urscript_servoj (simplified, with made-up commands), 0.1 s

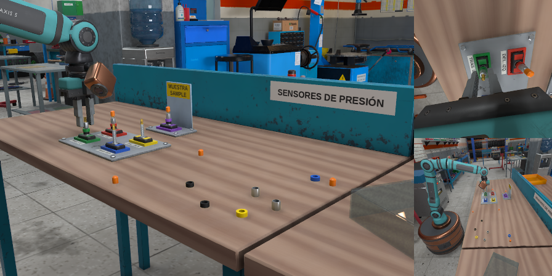R joints -26 8 98 0 73 90, 663 299 60, -1 0 -100, 90 44 -1, 22. Camera 543 -873 296, 36 90 -25, 92 -38 -2
servoj([-0.4603, 0.1478, 1.7153, 0.0021, 1.2818, 1.5707])
rq_move(204)

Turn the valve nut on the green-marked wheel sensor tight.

servoj([-0.4596, 0.1465, 1.7176, 0.0037, 1.2762, 0.9937])
